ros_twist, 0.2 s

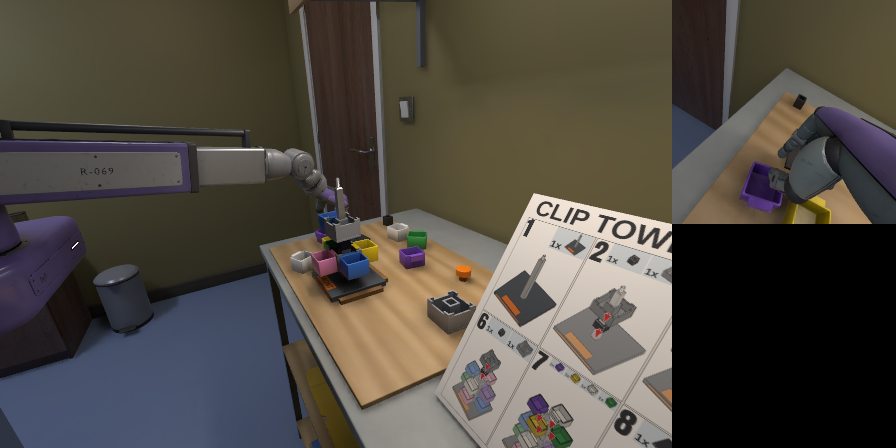R 727 234 72, -6 25 -97, 100 7 -4, 3, tips 15 32 122, 16 64 122, 6 36 87, -9 32 78, -18 32 71. Base. Camera 423 -634 395, 32 88 -34, 92 -37 -10

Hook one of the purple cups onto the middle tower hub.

twist: {linear: {x: 0.000, y: 0.016, z: -0.085}, angular: {x: 0.03, y: -0.02, z: 0.04}}
gripper: {position: 0.003}
thumb: {thumb_x: 0.000, thumb_y: 0.000, thumb_z: 0.000}
index: {index_x: 0.000, index_y: 0.000, index_z: 0.000}
middle: {middle_x: 0.000, middle_y: 0.000, middle_z: 0.000}
ring: {ring_x: 0.000, ring_y: 0.000, ring_z: 0.000}
little: {little_x: 0.000, little_y: 0.000, little_z: 0.000}
cmd_vel: {linear: {x: 0.000, y: 0.000}, angular: {z: 0.00}}
